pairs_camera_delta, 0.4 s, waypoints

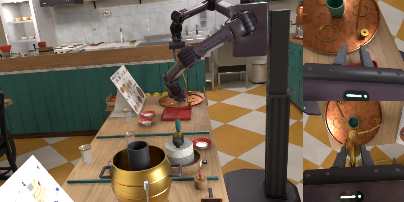R 185 -291 2017, 10 95 30, -99 5 15, 32. L 197 -8 1901, 36 42 83, 91 4 -41, 29. Base. Camera 651, -10 -95 -30

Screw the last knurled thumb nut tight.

R: position x=-1 y=+0 z=+1 rotation rx=-0.1 ry=+0.4 rz=+0.7 grip=-10 | L: position x=-54 y=+18 z=-51 rotation rx=-0.2 ry=-26.5 rz=-8.8 grip=+40 | base forward=+0 left=+0 turn_left=+0.0
